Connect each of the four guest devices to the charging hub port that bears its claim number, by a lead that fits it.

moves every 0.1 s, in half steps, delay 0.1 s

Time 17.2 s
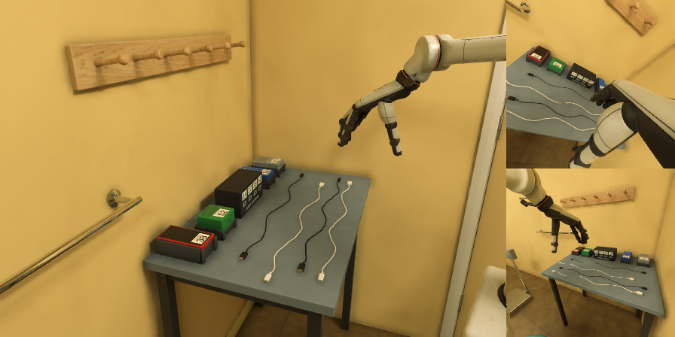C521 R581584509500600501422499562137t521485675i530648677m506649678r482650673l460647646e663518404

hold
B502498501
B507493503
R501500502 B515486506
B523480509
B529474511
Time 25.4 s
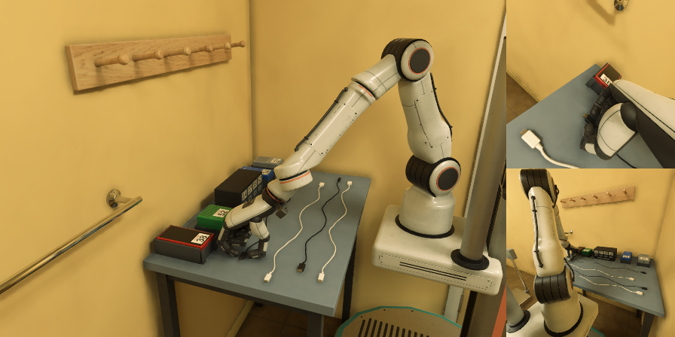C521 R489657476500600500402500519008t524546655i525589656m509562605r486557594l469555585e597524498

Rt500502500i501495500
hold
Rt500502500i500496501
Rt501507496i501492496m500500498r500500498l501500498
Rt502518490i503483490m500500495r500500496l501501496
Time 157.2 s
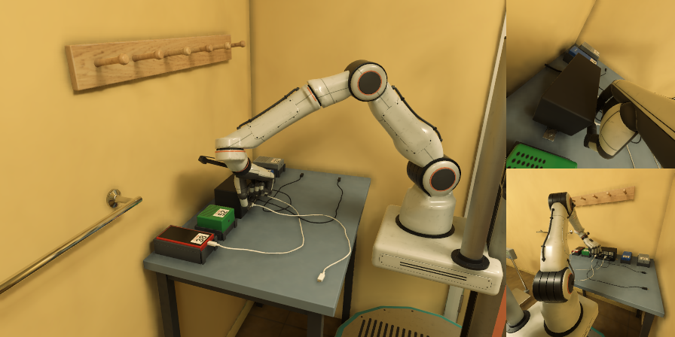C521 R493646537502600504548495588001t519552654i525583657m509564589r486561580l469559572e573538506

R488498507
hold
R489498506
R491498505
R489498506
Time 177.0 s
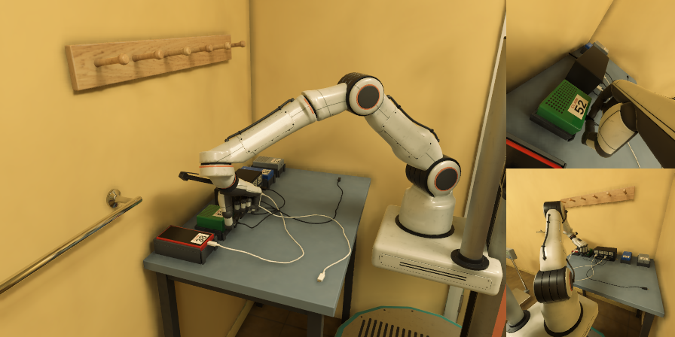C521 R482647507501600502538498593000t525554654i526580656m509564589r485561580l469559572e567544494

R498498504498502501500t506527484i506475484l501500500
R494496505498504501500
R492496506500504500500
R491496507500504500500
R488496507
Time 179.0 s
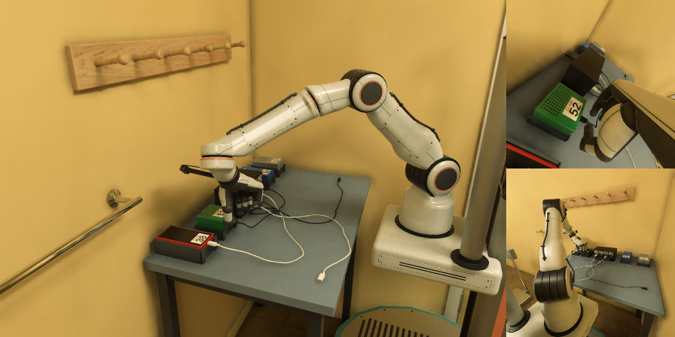C521 R484642506500600501539499592011t525544655i525589656m509562601r486558590l470556581e571541494

R548494483m499500503r500500502
R533498490499500498500r500500501
R516498495l501499501
Rm500500501
hold
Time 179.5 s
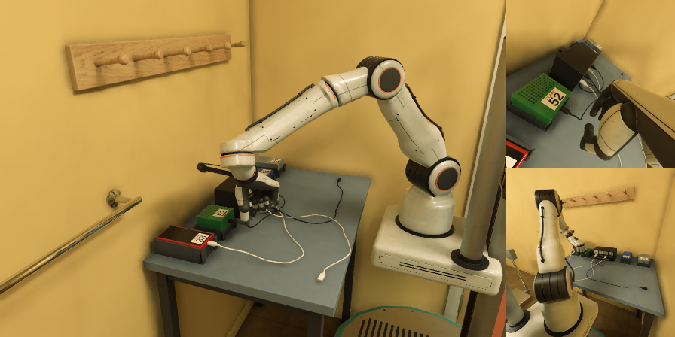C521 R495640501499600500537500593008t525545654i525588657m508562605r486557594l469556584e579534494

hold
R511496491500490500500t500498500i500501500
R522492480500480500500
R532488470500470500500
R537486466500466500500
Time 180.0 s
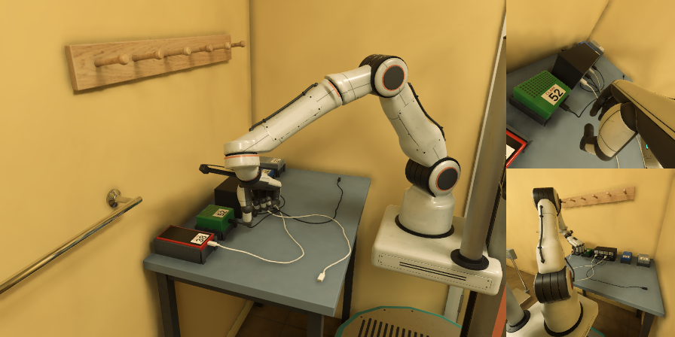C521 R497640499500600500530500595010t525544654i525589657m509562605r486557594l470555585e582532493

R540486463500464500500
R539488462500462500500
R539492462500462500500
R540494463500464500500
R540494463500464500500
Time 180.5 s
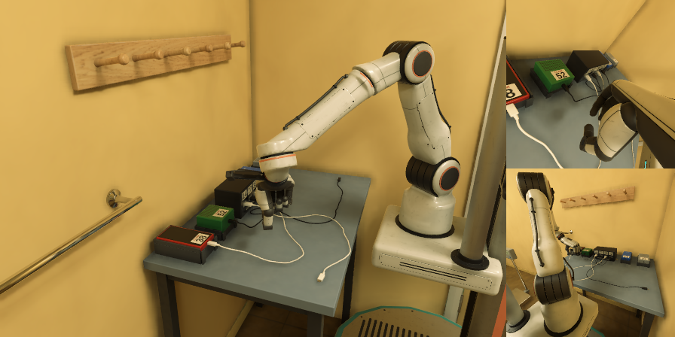C521 R507637489500600500496500600011t524544654i525589657m509562605r486557594l470555585e597524493

R537494463500464500500
R539496462499462498500
R538498465499464498500
R538498465498464501500
R537500463498462501500
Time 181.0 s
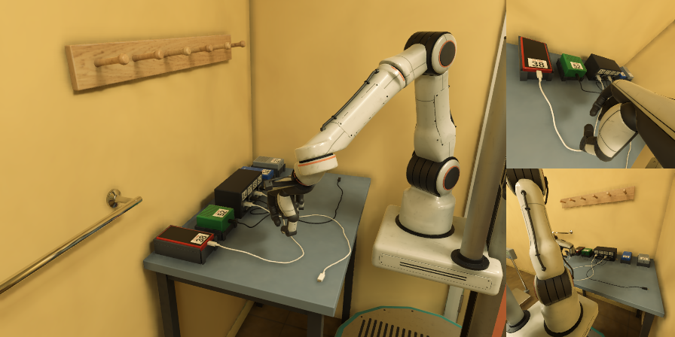C521 R517636478500600501461499592011t524544654i525589657m509562605r486557594l470555585e611520496

R537502463499464498500
R537504463499464498500
R537506463497464500500
R538508465497462500500
R538512465499462498500
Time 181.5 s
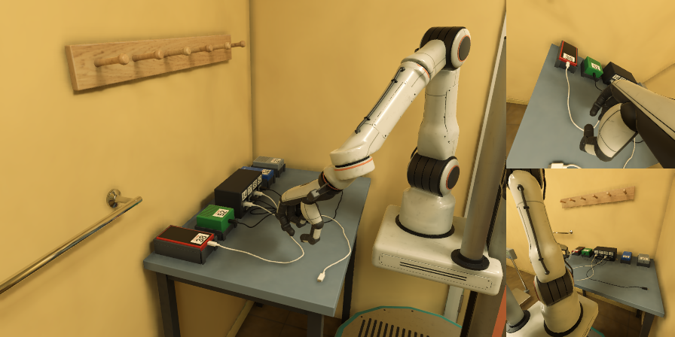C521 R528638468499600501431499573011t524544654i525589657m509562605r486557594l470555585e622517501

R536516464499464498500
R536520464499464498500
R537522466497464500500
R531518471497470500500
R524516479497478500500
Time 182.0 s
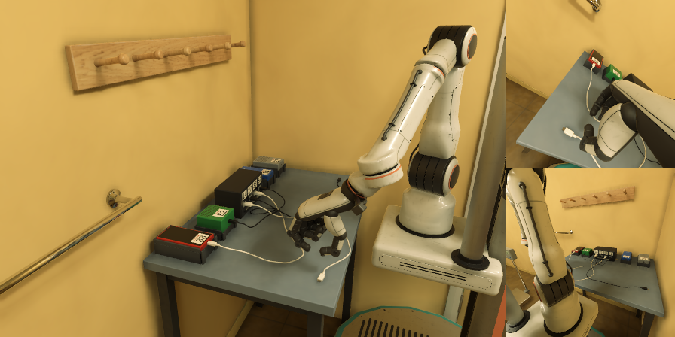C521 R538643457499600501410499544011t524544654i525589657m509562605r486557594l470555585e629517506

R510508490497490500500
hold
R501498502
R501498502500500500500
hold
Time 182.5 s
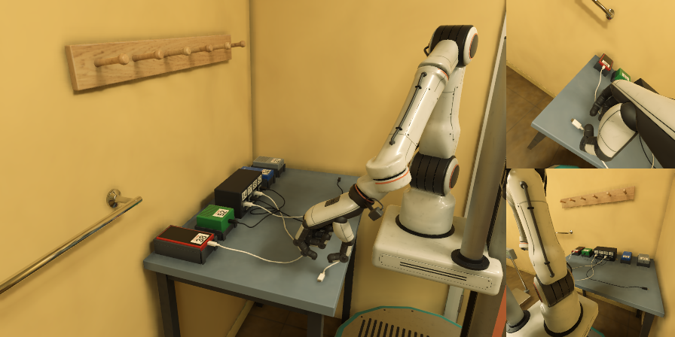C521 R541645454500600500406500534011t524544654i525589657m509562605r486557594l470555585e630517507

hold
R500506500
R499518496
R500532490500502500500
R500540487
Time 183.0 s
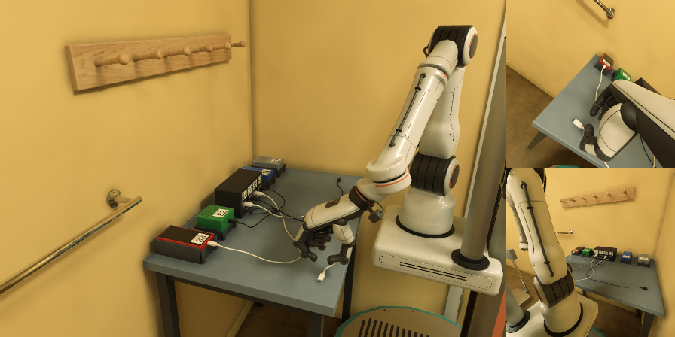C521 R541647453500600500406500534011t524544654i525589657m509562605r486557594l470555585e628517505

R500538490
R500528497
R501520502
R500514503
R500508503
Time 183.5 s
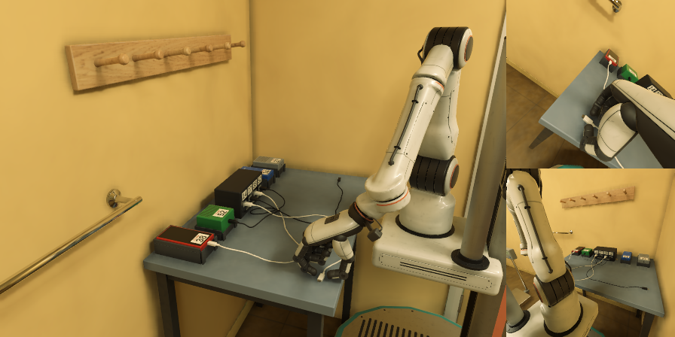C521 R541656451500600501406500535011t524544654i525589657m509562605r486557594l470555585e622518498

R501502502
hold
Rt500504500i500498500
Rt500506500i500496500
hold
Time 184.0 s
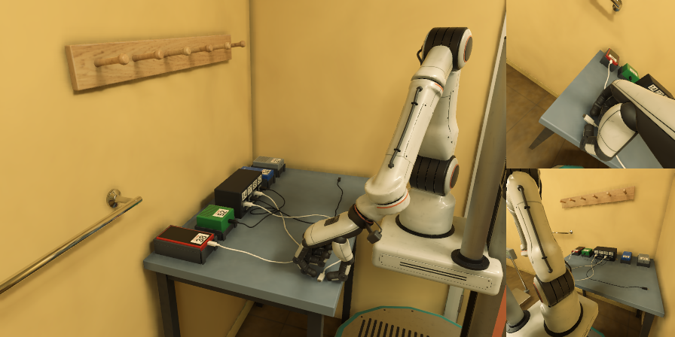C521 R541657451500600500406499535008t525545654i525588656m509562605r486557594l470555585e621518497

Ri500496501
Rt500502500i500496501
Ri500496501
Rt500502500i501496500
Rt500503500i501495500
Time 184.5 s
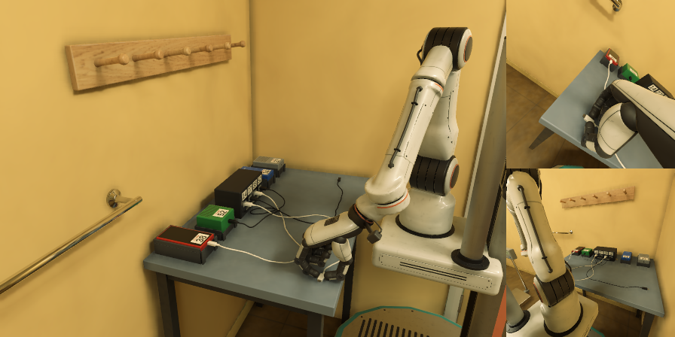C521 R541657451500600500406499535000t525550654i526583656m509561605r486557594l470555585e621518497

Rt500499500i499500500
Rt500505497i500496497m500500498r500500498l500501498
Rt502511494i502490494m500500495r500500496l501500496
Rt502515493i503486493r500500496l501501496
Rm500500495r500500496l501501496
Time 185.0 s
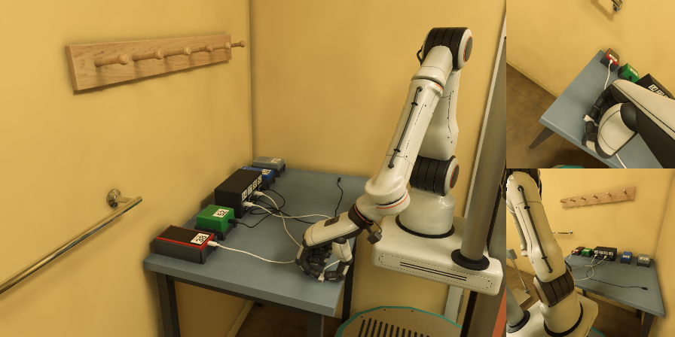C521 R541657451500600500406500535000t524552654i526581655m509562602r486557591l470556582e621518497

Rt502515493m500500496r500500496l501501496
Ri502486493m500500496r500501496
Rm500500496r500501496l500501497
Rm500500496r500501496l500501497
Rt502512495i501490495l500500498
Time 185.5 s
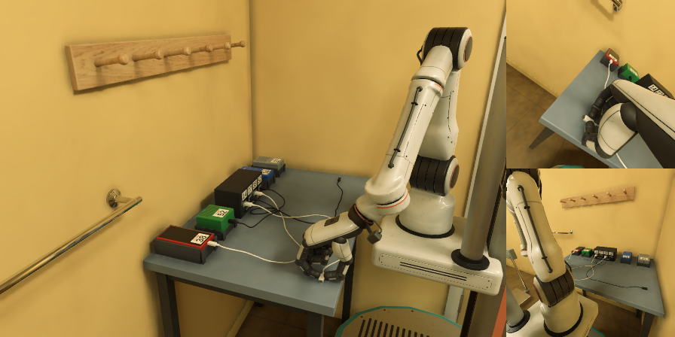C521 R541657451500600500406500535000t524552654i527580656m509562595r486558585l470557576e621518497

Rt500504498i500496498m500500501r500500501l501499501
Rt500499500i500501500m500500503
Rt500498500r500500503
Rt500498500i500502500r500500501l500500501
Rt500497500i500503500
Rt500497500i500503500
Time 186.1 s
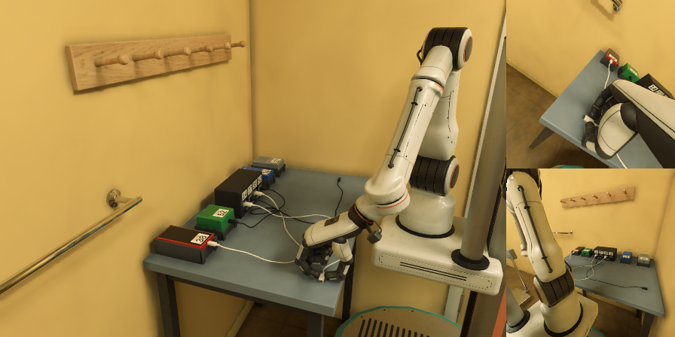C521 R541657451500600500406500535001t524550654i527582656m509562596r486558586l470557577e621518497

Ri500503500
hold
Ri500502501
R501496502t500504501i498500502m500500509r500499508l501499507
Rt500506501i499497502
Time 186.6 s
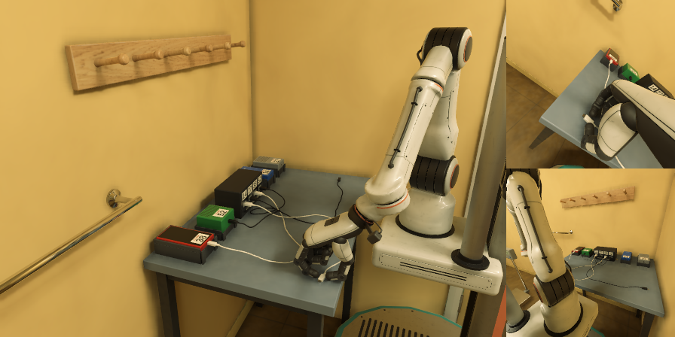C521 R541657451500600500406500535005t524547654i527585656m509562597r486558586l469557578e621518497

hold
Rt500504500i500495500l500500502
Rt501501498i501497498
Rt501508495i501492495m500500497r499501497l500500497
Rt502514492i502487492m500500495r500500496
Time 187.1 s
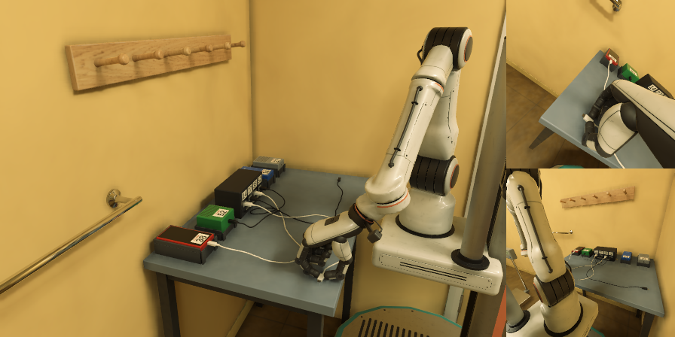C521 R541657451500600500406500535000t524552655i526582657m509561605r486557594l470555585e621518498

Rt502515493i502486493r500500496l501501496
Ri503486493m500500495r500500496l501501496
Rm500500496r500500496
R498500501t503516492m500500496r500501496l501501497
Rm500500496r500501496l500501497
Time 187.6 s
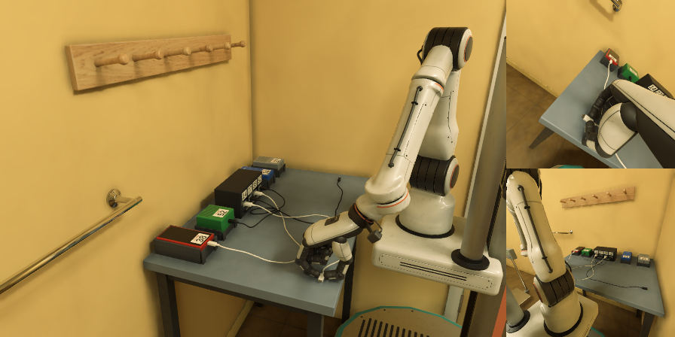C521 R541657451500600500406500535000t524552654i527581656m509562597r486557587l470557578e621518498

Rm500500496r500501496l500501497
R501498502m500500496r499501496l500501497
R501492502m500501496r499501497l500501497
R501482502
R501462507500502500500m500502498r500502498l500501498
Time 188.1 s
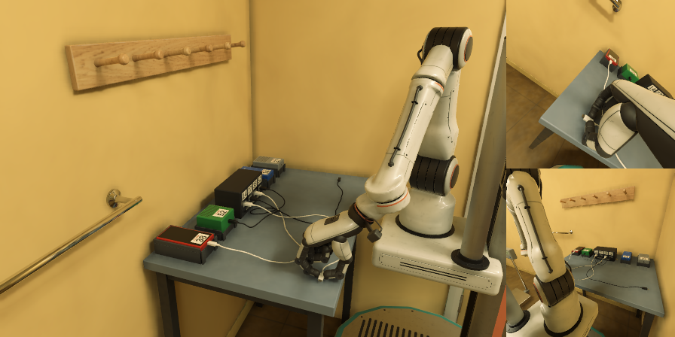C521 R541656451500600500406500535000t524553654i527581656m509562591r486558581l469559574e622518498

R500448520500506500500
R498450550500516500500
R497460576500524500500m500500499r499502499
R496470592500530500500
R497478596500530500500
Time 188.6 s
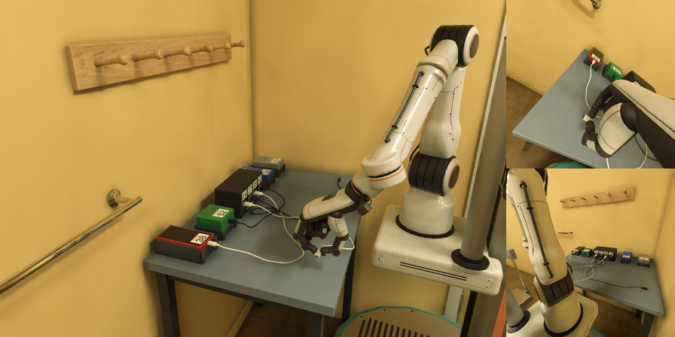C521 R540644463499600500412500547000t524553654i527581656m509564589r486561580l469559572e630517508

R497486599502530499500
R496492602502532499500
R498498601503532500500
R497500599504532502500
R497498599503532500500
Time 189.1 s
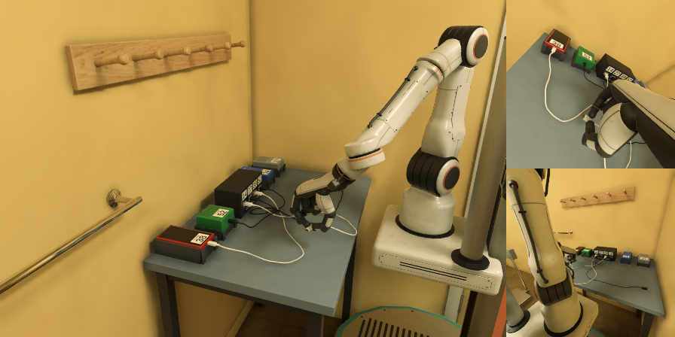C521 R538641490500600499429501571000t524553654i527581656m509564589r485561579l469559572e639517513

R497500599503532500500
R495500601504532502500
R495500598506532501500
R497500599504532499500
R497500599503532500500
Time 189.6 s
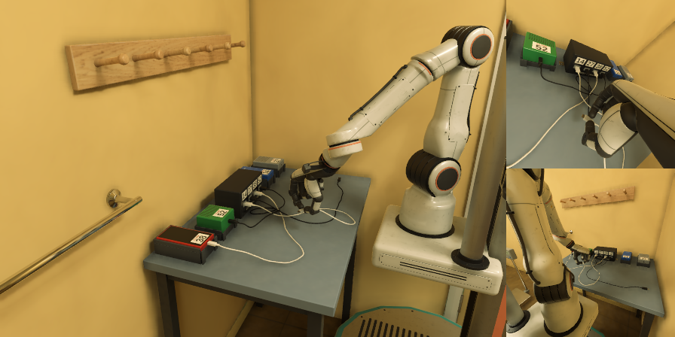C521 R537641517500600499453501588000t524553654i527581656m509564589r485561579l469559572e640517510

R495500601503532500500
R495502601504532499500
R495500601506532501500
R497500599506532501500
R497500599503532500500
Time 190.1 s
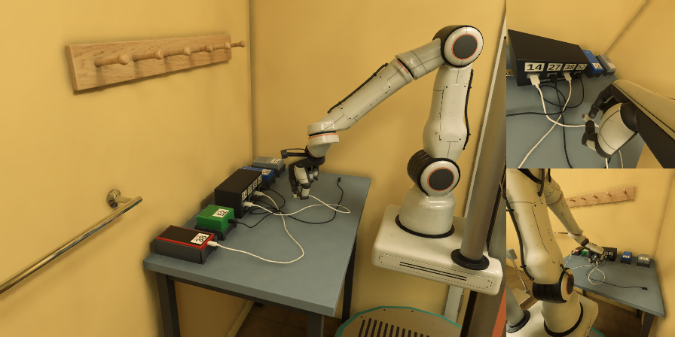C521 R535641544500600498481502598000t524553654i527581656m509564589r485561579l469559572e632517507

R497500599503532500500
R495502601506532501500
R495502598504532499500
R497504599504532499500
R495508598504532499500
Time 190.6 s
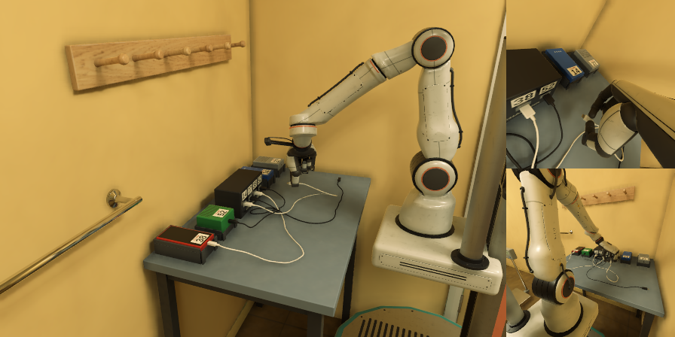C521 R534641571500600498511502599000t524553654i527581656m509564589r485561579l469559572e618518511

R495514598503532500500
R493518595503530500500
R479518580504522499500
R464516561507514499500
R463510537507508499500
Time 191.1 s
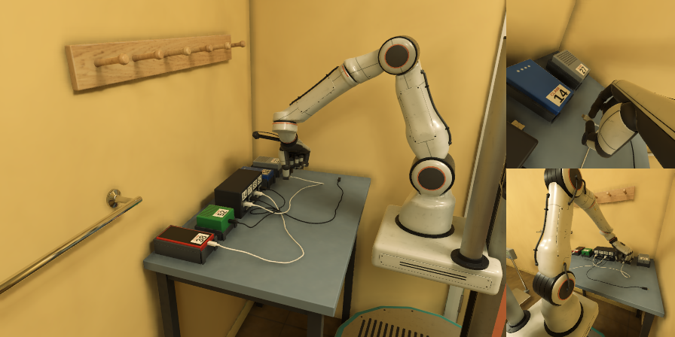C521 R530645595500600499535501594000t524553654i527581656m509564589r485561579l469559572e601523522

R471506518
R483502508
hold
hold
hold
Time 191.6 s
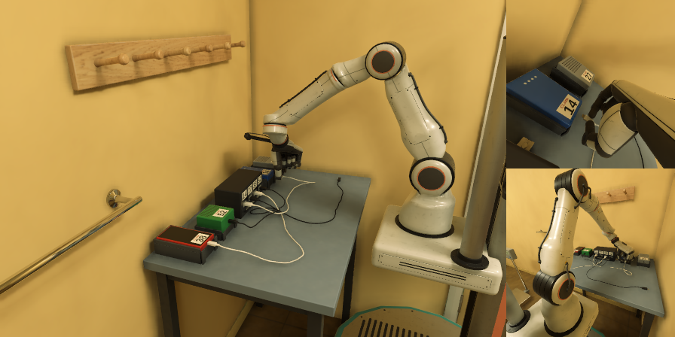C521 R524646599501600501538498593000t524553654i527581656m509564589r485561579l469559572e594527526

hold
hold
R500498497
hold
hold
Rt504516491
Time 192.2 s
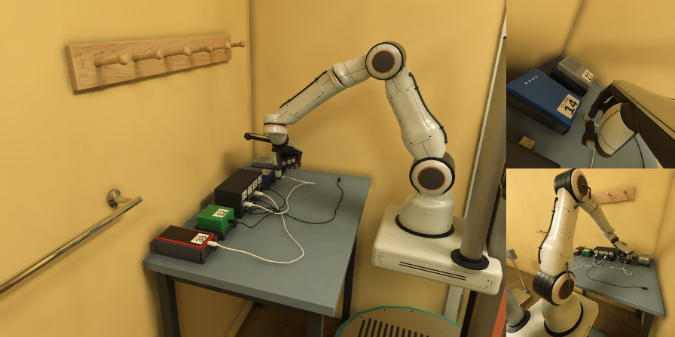C521 R524646599500600502537498593000t524553654i527581656m509564589r485561579l469559572e594527526

hold
hold
R493498501
R484498500500498500500
R484500500
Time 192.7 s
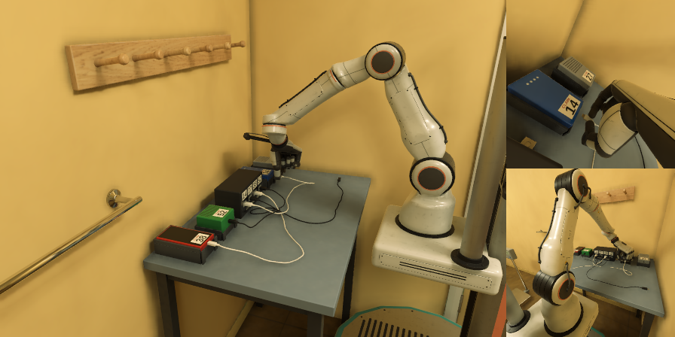C521 R523646599500600502537498593000t525553654i527581656m509564589r485561579l469559572e593527526

R488500501
R491498505
R494498505
R497498502
R496498501
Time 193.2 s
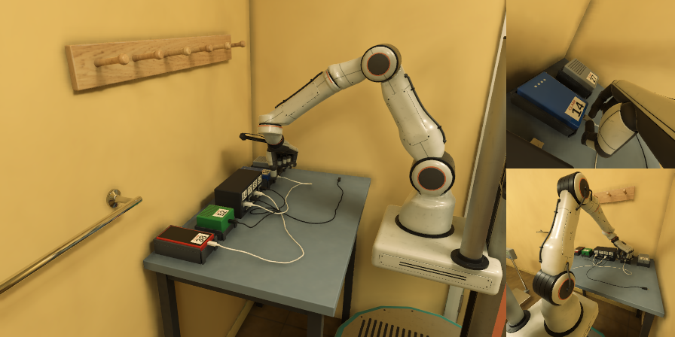C521 R520647600501600502537498593000t526553654i527581656m509564589r485561579l469559572e591528527

R496498501
R495498504501502502500
hold
R497498502500500500500
hold
